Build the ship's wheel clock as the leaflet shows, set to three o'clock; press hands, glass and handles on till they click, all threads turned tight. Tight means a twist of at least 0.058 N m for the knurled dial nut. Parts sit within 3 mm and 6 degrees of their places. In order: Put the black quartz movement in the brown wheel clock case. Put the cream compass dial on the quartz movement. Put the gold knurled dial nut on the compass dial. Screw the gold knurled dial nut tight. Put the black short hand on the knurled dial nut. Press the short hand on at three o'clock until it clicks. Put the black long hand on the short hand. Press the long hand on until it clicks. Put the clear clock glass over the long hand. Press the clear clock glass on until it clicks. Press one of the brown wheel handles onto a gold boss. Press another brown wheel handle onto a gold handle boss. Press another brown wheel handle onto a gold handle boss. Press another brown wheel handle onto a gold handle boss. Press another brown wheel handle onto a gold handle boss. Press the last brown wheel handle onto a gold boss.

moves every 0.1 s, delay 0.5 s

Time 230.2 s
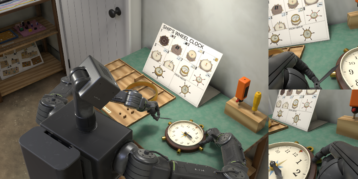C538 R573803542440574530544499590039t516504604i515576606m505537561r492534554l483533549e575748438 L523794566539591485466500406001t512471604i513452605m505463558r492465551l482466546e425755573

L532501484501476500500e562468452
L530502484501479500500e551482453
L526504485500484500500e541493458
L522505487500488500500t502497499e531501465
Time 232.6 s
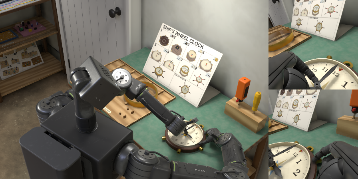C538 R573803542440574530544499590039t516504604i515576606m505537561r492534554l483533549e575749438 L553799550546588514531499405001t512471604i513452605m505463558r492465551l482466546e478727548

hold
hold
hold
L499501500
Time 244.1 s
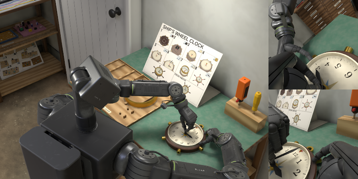C538 R573803542440574530544499590039t516504604i515576606m505537561r492534554l483533549e575748438 L554798550500600500430500572000t512465603i514457604m506462553r492464547l482465543e467745558

Lr500500502l500500502
Lm500500501
hold
hold
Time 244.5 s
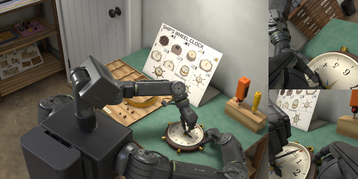C538 R573803542440574530544499590039t516504604i515576606m505537561r492534554l483533549e575748438 L554797550500600500440500580004t512473605i513448605m506463560r492466553l482467548e471745554

L500500501501499498500
L502500502503498495500e494499507
L505501505506496491500
L508501507509494487500
L511502508511493484500
L512502509512492483500
L510503508510493484500
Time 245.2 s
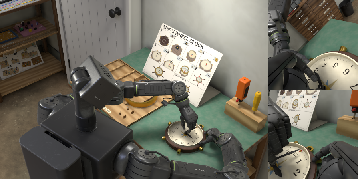C538 R573803542440574530544499590039t516504604i515576606m505537561r492534554l483533549e575748438 L554797550500600500441500581008t513475605i513447605m506463562r492466555l482467550e471745554

L508504506508495488500
L505506504504497492500
L503506503
L500505502
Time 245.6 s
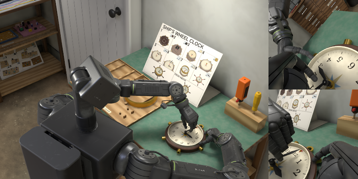C538 R573803542440574530544499590039t516504604i515576606m505537561r492534554l483533549e575748438 L557798552511599509437500577008t513475605i513446605m506463562r492466555l482467550e467745558

L499503502
L498502502
L497501502
L497500503
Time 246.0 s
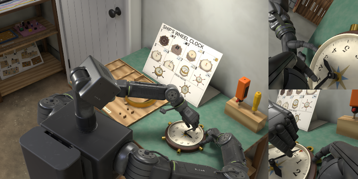C538 R573803542440574530544499590039t516504604i515576606m505537561r492534554l483533549e575748438 L560799555524595519432502573008t513475605i513446605m506463562r492466555l482467550e463746561

L497500503
L497500503
hold
L498499502
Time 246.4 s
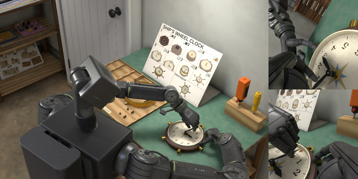C538 R573803542440574530544499590039t516504604i515576606m505537561r492534554l483533549e575748438 L561800555526595520432503573008t513475605i513446605m506463562r492466555l482467550e463747560

hold
hold
L498500501
hold
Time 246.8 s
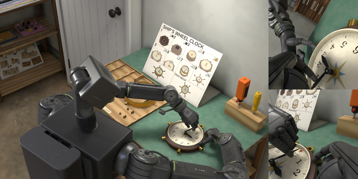C538 R573803542440574530544499590039t516504604i515576606m505537561r492534554l483533549e575748438 L560800556526595520432503573008t513475605i513446605m506463562r492466555l482467550e462748561

hold
L499500500
hold
hold
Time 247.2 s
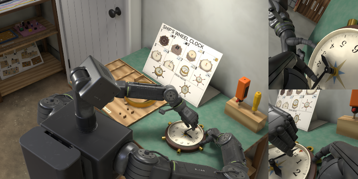C538 R573803542440574530544499590039t516504604i515576606m505537561r492534554l483533549e575748438 L560800557526595520432503573008t513475605i513446605m506463562r492466555l482467550e462748561

L499500501
hold
hold
hold
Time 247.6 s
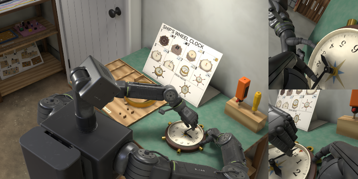C538 R573803542440574530544499590039t516504604i515576606m505537561r492534554l483533549e575748438 L560800557526595520432503573008t513475605i513446605m506463562r492466555l482467550e461748561

L499499500
L500499499e502495500
L500497498e502495500
L501495497
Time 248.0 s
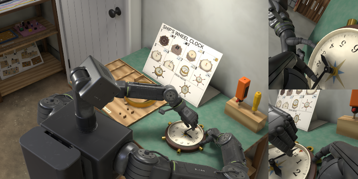C538 R573803542440574530544499590039t516504604i515576606m505537561r492534554l483533549e575748438 L560800557526595520432503573008t513475605i513446605m506463562r492466555l482467550e461748561

L500492497
L499491497
L496491495497501504500
L494493492494502508500
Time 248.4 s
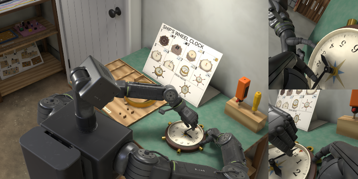C538 R573803542440574530544499590039t516504604i515576606m505537561r492534554l483533549e575748438 L560800557526595520432503573008t513475605i513446605m506463562r492466555l482467550e462747561

L492495489490503513500
L491497487488503516500
L490499486487503518500
L491500486488503517500
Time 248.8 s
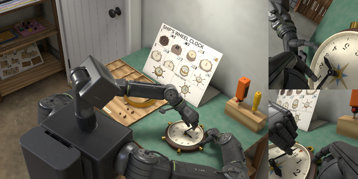C538 R573803542440574530544499590039t516504604i515576606m505537561r492534554l483533549e575748438 L560798556526595520432503573008t513475605i513446605m506463562r492466555l482467550e462746562

L493501490491502512500
L495501494
hold
L498501499
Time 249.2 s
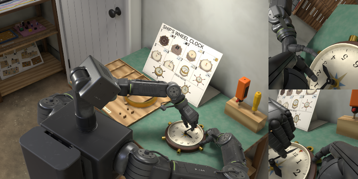C538 R573803542440574530544499590039t516504604i515576606m505537561r492534554l483533549e575748438 L557797552513599510433502575008t513475605i513446605m506463562r492466555l482467550e465744560

hold
hold
hold
hold
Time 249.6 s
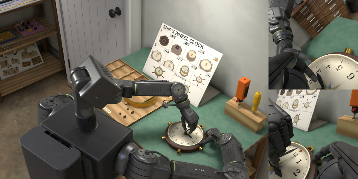C538 R573803542440574530544499590039t516504604i515576606m505537561r492534554l483533549e575748438 L555797549501600500435500576008t513475605i513446605m506463562r492466555l482467550e470744555

L499501501
L499502501
hold
L499502500
L499502500
L499502500
L499502500
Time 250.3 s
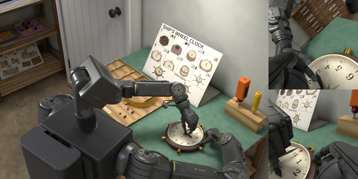C538 R573803542440574530544499590039t516504604i515576606m505537561r492534554l483533549e575748438 L555798549500600500435500576008t513475605i513446605m506463562r492466555l482467550e470744555

hold
hold
L499502500
L499503500
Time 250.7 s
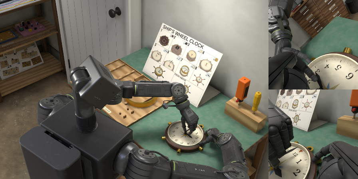C538 R573803542440574530544499590039t516504604i515576606m505537561r492534554l483533549e575748438 L555798549500600500435500576008t513475605i513446605m506463562r492466555l482467550e470745555

hold
L499503501
L499503501
hold
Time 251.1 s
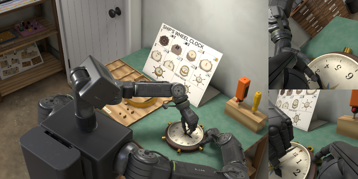C538 R573803542440574530544499590039t516504604i515576606m505537561r492534554l483533549e575748438 L555798549500600500435500576008t513475604i513446605m506463562r492466555l482467550e470745555

L499503500
Lt500501500
hold
hold
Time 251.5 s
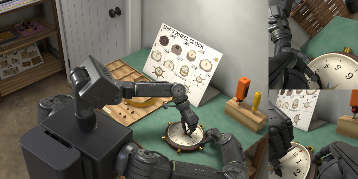C538 R573803541440574530544499590039t516504604i515576606m505537561r492534554l483533549e575748438 L555799549500600500435500576008t513475604i513446605m506463562r492466555l482467550e470745555

hold
L499504500
Lt500500501
L499505500
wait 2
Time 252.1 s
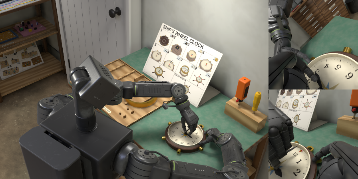C538 R573803541440574530544499590039t516505604i515576606m505537561r492534554l483533549e575748438 L555799549500600500435500576008t513476604i513446605m506463562r492466555l482467550e470745554

hold
L499506501
hold
hold
Lt501501500
L499506500
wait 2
L498506500
L498507500
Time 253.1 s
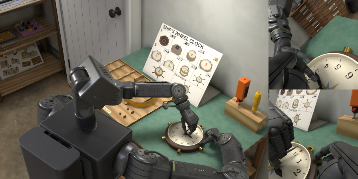C538 R573803541440574530544499590039t516505604i515576606m505537561r492534554l483533549e575749439 L555799549500600500435500576008t512475605i513446605m506463562r492466555l482467550e471745554

hold
L499508500
Lt501501501
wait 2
Lt501501502
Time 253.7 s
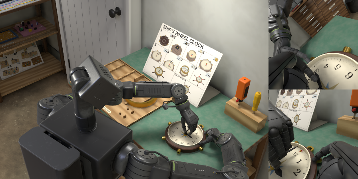C538 R573803541440574530544499590039t516505604i515576606m505537561r492534554l483533549e575749439 L555799549500600500435500576008t512475604i513446605m506463562r492466555l482467550e471745554

L499508501
L499509501
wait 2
Lt502501500
hold
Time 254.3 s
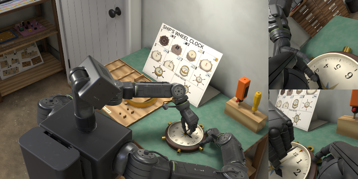C538 R573803541440574530544499590039t516505604i515576606m505537561r492534554l483533549e575749439 L555799549500600500435500576008t512476604i513446605m506463562r492466555l482467550e471745554

hold
L499509500
hold
hold
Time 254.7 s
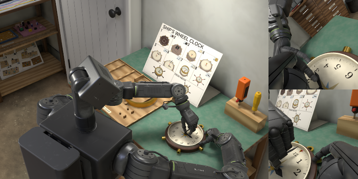C538 R573803541440574530544499590039t516505604i515577606m505537561r492534554l483533549e575749439 L555799549500600500435500576008t512475605i513446605m506463562r492466555l482467550e471745554

hold
L499510500
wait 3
L498511500
L498512500
L498512501
L499513501
Lt503502501
hold
hold
L499509500
L499507499499501500500t502503502
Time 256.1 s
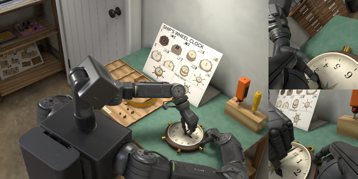C538 R573803541440574530544499590039t516505604i514577606m505537561r492534554l483533549e575749439 L555799549500600501435500576007t512475604i513446605m506463562r492466555l482467550e471745554

L499504499
L499501499t503504502
L499500500
L499498500
L498497501t502502501
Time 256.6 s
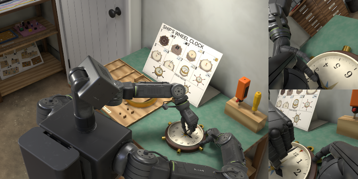C538 R573803541440574530544499590039t516505604i514577606m505537561r492534554l483533549e575749439 L555799549500600501435500576007t513474604i513446605m506463562r492466555l482467550e471745554

L498496501t501501500
L497495502
L496493503t499499499
L495494505t499498499
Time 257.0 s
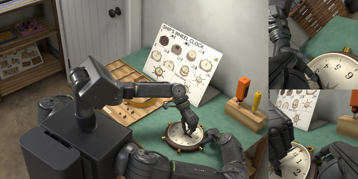C538 R573803542440574530544499590039t516504604i515576606m505537561r492534554l483533549e575749439 L555799549500600500436500576009t513477605i513446605m506463562r492466555l482467550e471745554

L495495505t498498499
L496497504
hold
hold
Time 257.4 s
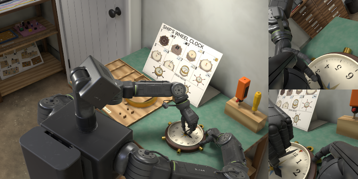C538 R573803542440574530544499590039t516504604i515576606m505537561r492534554l483533549e575748438 L555798549500600500436500576010t515478605i513446605m506463562r492466555l482467550e470745555

hold
L498501501
L498502501
L498504501500502500500
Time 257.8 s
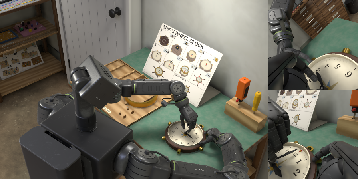C538 R573803542440574530544499590039t516504604i515576606m505537561r492534554l483533549e575748438 L554796550500600500436500576008t513476604i513446605m506463562r492466555l482467550e469744556

L498505500
L498507500500503500500
L498507500500503500500
L498506500500503500500
L499504500
L499502500
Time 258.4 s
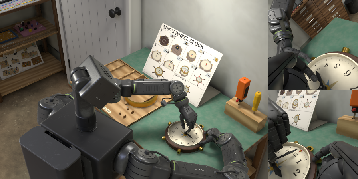C538 R573803542440574530544499590039t516504604i515576606m505537561r492534554l483533549e575748438 L554796551500600500436500577008t513476604i513446605m506463562r492466555l482467550e469744556

hold
hold
hold
hold
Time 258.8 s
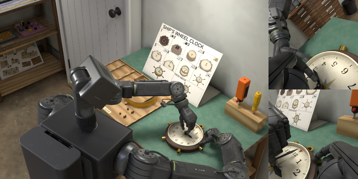C538 R573803542440574530544499590039t516504604i515576606m505537561r492534554l483533549e575748438 L553799551500600500438500579008t513476604i513446605m506463562r492466555l482467550e470745555

hold
L499500500t500498500i500503500
Lt500496500i500505500
Lt500496500i501506500
Lt500496500i501506500
Lt500496500i500501500
Lt500496500
Lt500497499i501506498l500500499
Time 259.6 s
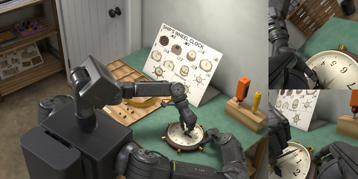C538 R573803542440574530544499590039t516504604i515576606m505537561r492534554l483533549e575748438 L553799551500600500439500579008t513476604i513447605m506463562r492466555l482467550e470746554

Lt501495498i502510497m500500498r500500497l500500498
Lm500500497l501500498
L499501500t500494498l501500498
Lm500500497r500500498l501500498
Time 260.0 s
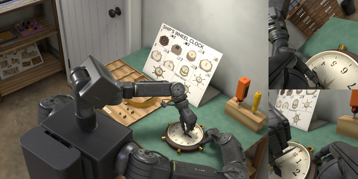C538 R573803542440574530544499590039t516504604i515576606m505537561r492534554l483533549e575748438 L553799551500600500439500579001t513471605i513452606m506463562r492466555l482467550e470746554

Lt500496499r500500498l500500498
Li500504499m500500497r500500498l500500498
Lr500499498
Lm500500498l500499499
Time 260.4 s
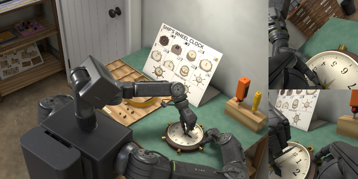C538 R573803542440574530544499590039t516504604i515576606m505537561r492534554l483533549e575748438 L553799550500600500439500579000t513469604i514455605m506463560r492466553l482467549e470745554

Ll500499499
hold
L499502501500501500500
L499503501500504500500
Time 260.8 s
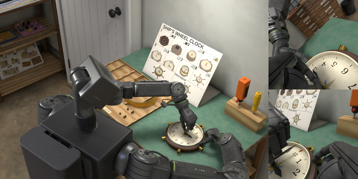C538 R573803542440574530544499590039t516504604i515576606m505537561r492534554l483533549e575748438 L554799550500600500439500579000t513466603i515457604m506463557r492466551l482467546e470745554

L499503501500508500500
L499502501501511500500
L498502501500512500500
L498502501500509500500
hold
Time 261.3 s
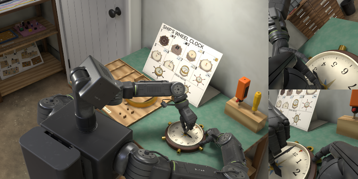C538 R573803541440574530544499590039t516505604i515576606m505537561r492534554l483533549e575748438 L554799550500600500439500580000t513466603i514458605m506463555r492465550l482466545e470745554

hold
hold
hold
R497504500
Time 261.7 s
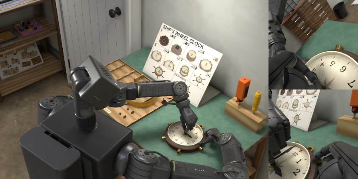C538 R573803541440574530544499590039t516505604i515576606m505537561r492534554l483533549e575748439 L554799550500600500449500586000t513466603i514458605m506463555r492465550l482466545e474745551

R497502500
R497499500
R498496500t497504500
R498492500
R499488500t498503500
R498484501
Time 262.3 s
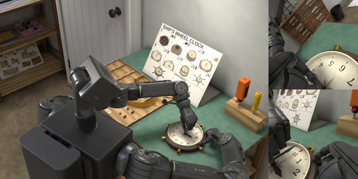C538 R573803541440574530544499590039t516505604i515576606m505537561r492534554l483533549e575748438 L554799550500600500451500587000t513466603i514458605m506463555r492465550l482466545e476744548

R498483502500498500500
R496487505500496500500t500504500i500497499m500500502r500500501l500500501
R497492504t500504500i500492499
Rt500504500i500490499
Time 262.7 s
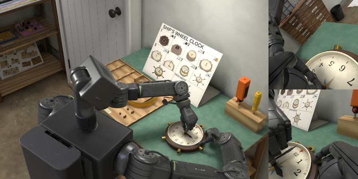C538 R573803542440574529543500590037t514507604i513577606m505537561r492534554l483533549e575748438 L554799551500600500451500587000t513466603i514458605m506463555r492465550l482466545e476744549

Rt500503500
Rt500503500i500495500
Rt500503500i500496500 L498499500
Rt499500500i500499500
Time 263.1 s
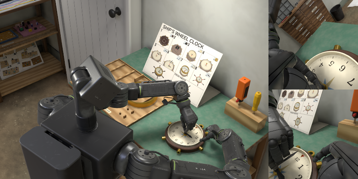C538 R573798542439574528542500591035t513509604i513576606m505537561r492534555l483533549e575746438 L554799551500600500451500587000t513466603i514458605m506463555r492465550l482466545e476744549

Rt499500500i500499500m500500499r500500499
Rl500500499 Lr500500499
Rt500501500
Rm500500499 Lt499500500i501502499
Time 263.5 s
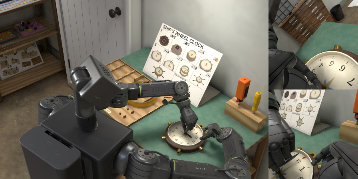C538 R572797543439574527540500591025t513513604i513566605m505537563r492534555l482533550e575746439 L554799551500600500451500587000t513466603i514458605m506463555r492465550l482466545e476744549

R496499504500497500500i499501500m500500501r500500501l500500501 Li500501499m500500501r500500501
R494498509500493500500t500501500i499500500m500500501 Lt500501500l500500501
R491498514500489500500m499500500r499500500 L497501498
R490498516500486500500i500499500m500500499l500500499 L496502498i500502500m500500501
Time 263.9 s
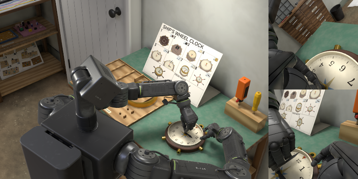C538 R572797543439574527540500591024t512514604i513564605m505537562r492534555l482533550e575746439 L554799551500600500451500587000t513466603i514458605m506463555r492465550l482466545e476744549

R490499518500485499500i500500501m500500501r500500501l500500501 L496502498r500500501
R489499520500484499500t500501500i500499500m500500501r500500501l501500500
R488500521500483499500m500500499r500501500l501500500
R488499522500482500500m500501500r500500499 Lt500499500i500502499
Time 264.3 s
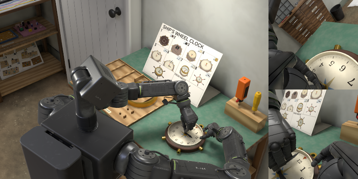C538 R572797543438574526538500592023t512515604i512564605m505537562r492534555l482533550e575746440 L554799551500600500451500587000t513466603i514457604m506463556r492465550l482466545e476744549

R488500522500482500500t500501500i500499500m500500499 Lt500498500
R488499521500483500500l500500499 Li501503499r500500499
R489500517500486500500t500499500m500500501r500500501l500500501 Lt501497499m500500499l500500499
R491499513500489500500t500499500m500500501l500500501
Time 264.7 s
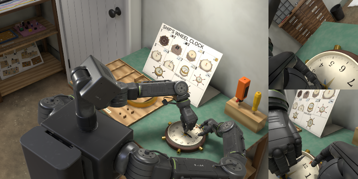C538 R569797549435574516523500597022t512515604i512564605m505536562r492534556l482533550e574749449 L554799550500600500451500587000t513467603i514458605m506463557r492465551l482466546e475744550

R494499508 Lr500500499
Li500504498m500500499
hold
R498499500t500501500
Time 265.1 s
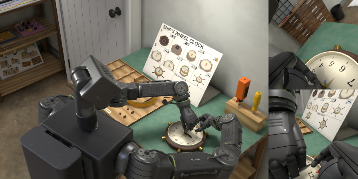C538 R566797555433574503504500600021t513516604i512563605m505537561r492534555l483533549e570751462 L554799550500600500451500587000t513466603i514458605m506463557r492465551l482466546e475744550

hold
hold
R498500500
R498501501
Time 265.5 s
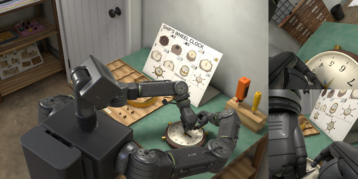C538 R564797558433574496495500600021t513515604i512563605m505537562r492534556l482533550e566751470 L554799550500600500451500587000t513466603i514458605m506463556r492465549l482466545e475744550

R497502502
R497503502
R497504502
R497505501
R498505500
R498505499
